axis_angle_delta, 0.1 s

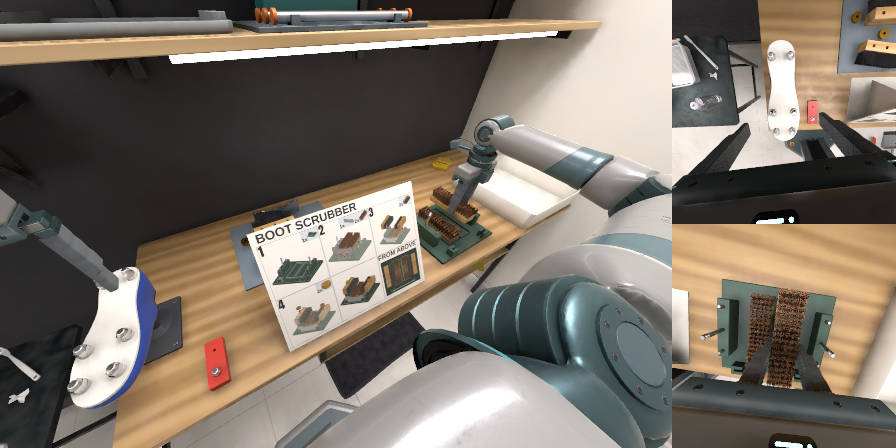R 378 -728 98, 0 0 -100, -6 -100 0, 44. L 468 200 290, 0 0 -100, 0 -100 0, 128. Base. Camera 121 -49 588, 60 -41 -69, -57 -83 0

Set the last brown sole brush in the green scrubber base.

right position: -1.1 -0.6 -1.7; rotation: -0.78 0.63 -0.04 0.3; gripper: 3.4
left position: 0.1 0.0 0.0
base: 0.0 0.0 0.0
